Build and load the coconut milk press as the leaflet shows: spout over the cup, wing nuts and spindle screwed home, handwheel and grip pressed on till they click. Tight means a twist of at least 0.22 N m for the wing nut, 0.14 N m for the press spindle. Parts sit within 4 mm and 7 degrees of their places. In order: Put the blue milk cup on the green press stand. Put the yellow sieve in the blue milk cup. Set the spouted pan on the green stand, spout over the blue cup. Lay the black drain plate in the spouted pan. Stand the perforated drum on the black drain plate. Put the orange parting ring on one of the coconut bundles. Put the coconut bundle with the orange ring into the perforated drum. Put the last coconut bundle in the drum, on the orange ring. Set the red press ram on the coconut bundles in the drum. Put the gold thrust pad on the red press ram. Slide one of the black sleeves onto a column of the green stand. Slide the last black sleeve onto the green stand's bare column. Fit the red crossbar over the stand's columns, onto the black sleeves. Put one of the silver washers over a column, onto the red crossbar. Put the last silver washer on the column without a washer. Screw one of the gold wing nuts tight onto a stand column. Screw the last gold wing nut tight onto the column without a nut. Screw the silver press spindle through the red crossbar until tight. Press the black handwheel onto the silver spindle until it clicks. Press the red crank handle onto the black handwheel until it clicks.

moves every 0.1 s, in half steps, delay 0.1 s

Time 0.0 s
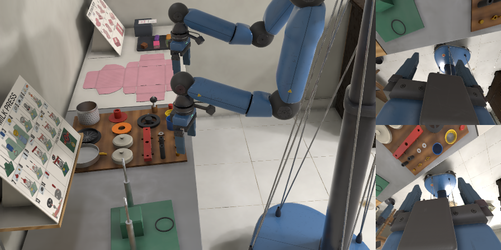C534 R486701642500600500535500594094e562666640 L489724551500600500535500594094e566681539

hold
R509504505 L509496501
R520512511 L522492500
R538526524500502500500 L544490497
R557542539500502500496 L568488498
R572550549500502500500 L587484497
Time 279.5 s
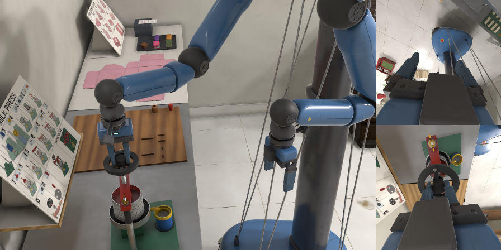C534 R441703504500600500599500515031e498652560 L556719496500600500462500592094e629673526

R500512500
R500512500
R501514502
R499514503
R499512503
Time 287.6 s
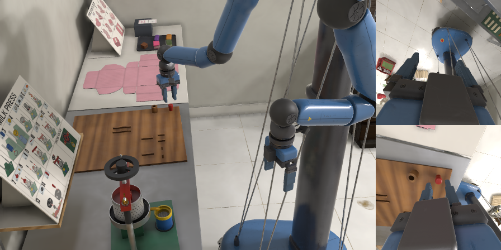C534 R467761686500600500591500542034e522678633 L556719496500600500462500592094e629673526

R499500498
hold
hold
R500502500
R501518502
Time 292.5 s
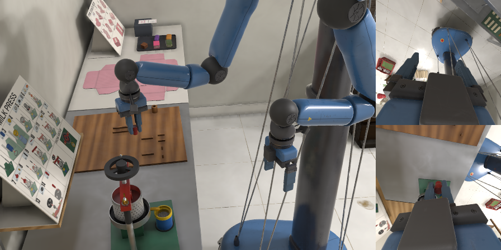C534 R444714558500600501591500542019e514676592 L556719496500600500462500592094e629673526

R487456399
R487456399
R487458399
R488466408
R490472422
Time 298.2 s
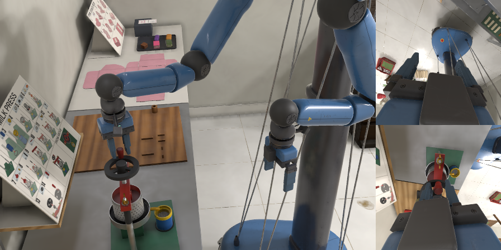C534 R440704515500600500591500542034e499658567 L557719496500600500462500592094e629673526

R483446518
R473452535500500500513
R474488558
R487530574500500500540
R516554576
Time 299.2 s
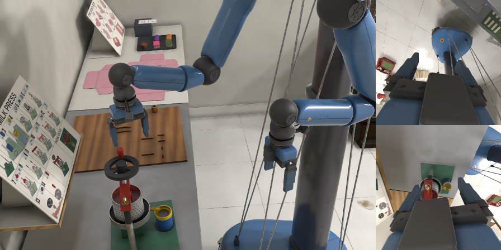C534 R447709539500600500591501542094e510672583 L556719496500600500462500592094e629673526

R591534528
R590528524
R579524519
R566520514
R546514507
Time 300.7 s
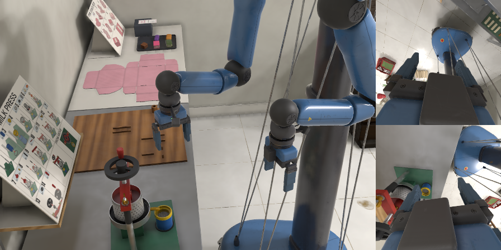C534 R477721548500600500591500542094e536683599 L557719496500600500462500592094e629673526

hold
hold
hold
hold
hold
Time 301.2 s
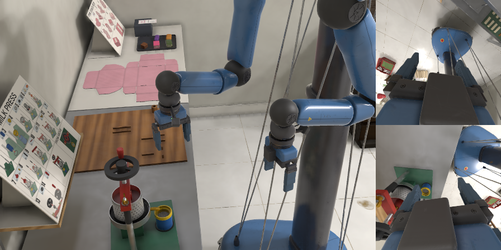C534 R477721548500600500591500542094e536683599 L557719496500600500462500592094e629673526

done
